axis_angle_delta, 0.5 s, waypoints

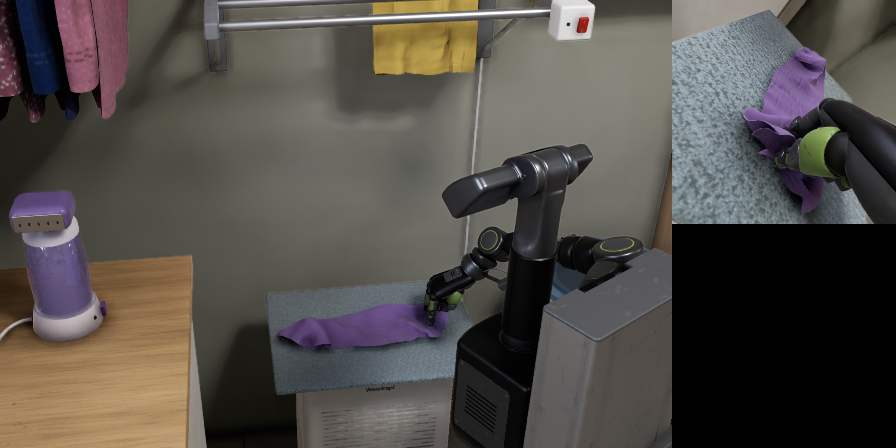R 491 -276 39, 3 4 -100, 54 84 5, 1, tips 16 51 111, 25 74 114, 4 63 115, -12 46 61, -25 44 56. Camera -578 814 1149, 70 -52 -50, -60 -80 -1

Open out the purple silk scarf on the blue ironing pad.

position: -0.1 -0.2 1.0; rotation: -0.45 0.80 -0.41 0.1; thumb: 0.8 3.4 -2.5; index: -0.1 -1.6 -0.3; middle: 0.1 -2.6 -1.3; ring: 0.0 0.0 -0.4; little: 0.0 0.0 -0.4
